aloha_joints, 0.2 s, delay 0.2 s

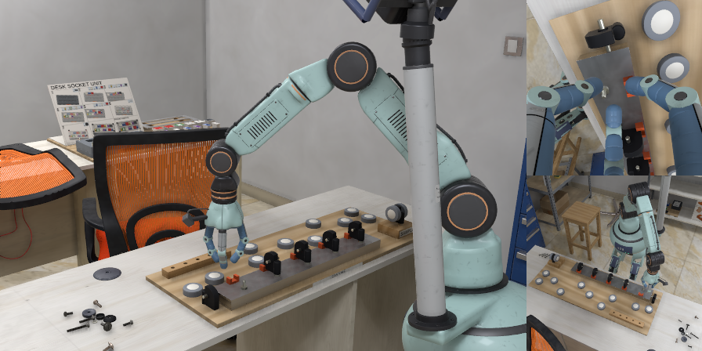R joints -38 28 98 -9 47 89, 388 310 121, 0 -1 -100, 70 -71 1, 28, tips 0 -22 147, 19 11 147, -19 10 147. Torso joints 214. Base. Camera -651 1129 748, 71 -64 -30, -67 -75 2
[-0.655, 0.496, 1.704, -0.161, 0.817, 1.550, 0.19, 0.000, -0.022, 0.147, 0.019, 0.011, 0.147, -0.019, 0.010, 0.147, 0.214, 0.000, 0.000, 0.000]

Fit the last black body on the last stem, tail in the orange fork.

[-0.708, 0.601, 1.604, -0.165, 0.807, 1.845, 0.19, 0.000, -0.022, 0.147, 0.019, 0.011, 0.147, -0.019, 0.010, 0.147, 0.214, 0.000, 0.000, 0.000]
